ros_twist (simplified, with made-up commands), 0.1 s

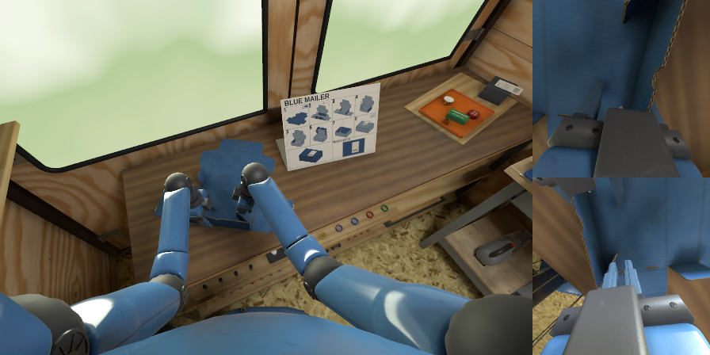R 495 85 77, 3 24 -97, 99 -13 0, 14. L 490 213 17, -2 -25 -97, -99 12 -1, 60. Base. Head 0 56. Camera 97 -1 860, 56 0 -83, 0 -100 0

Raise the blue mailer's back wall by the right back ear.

right_twist: {linear: {x: 0.213, y: -0.089, z: 0.034}, angular: {x: -0.48, y: -0.30, z: -0.03}}
right_gripper: {position: 0.054}
left_twist: {linear: {x: 0.000, y: 0.000, z: 0.000}, angular: {x: 0.00, y: 0.00, z: 0.00}}
left_gripper: {position: 0.060}
cmd_vel: {linear: {x: 0.000, y: 0.000}, angular: {z: 0.00}}
head: {pan: 0.00, tilt: 0.00}
